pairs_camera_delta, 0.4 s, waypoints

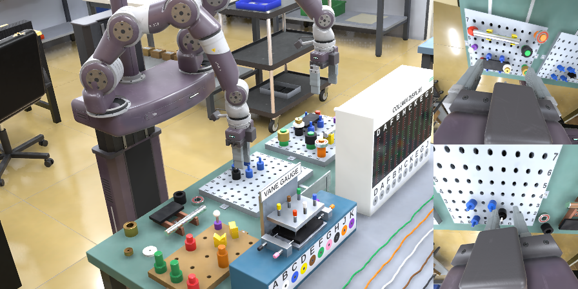R 76 50 1638, 9 88 46, -48 45 -76, 32. L 354 -196 1794, 9 89 45, -67 39 -63, 94. Base. Camera 892, -10 -89 -46

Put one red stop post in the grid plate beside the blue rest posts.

R: position x=-65 y=+57 z=-114 rotation rx=+0.2 ry=+5.1 rz=+2.7 | L: position x=+0 y=+0 z=-1 rotation rx=+0.1 ry=+0.0 rz=-0.1 | base forward=+0 left=+0 turn_left=+0.0
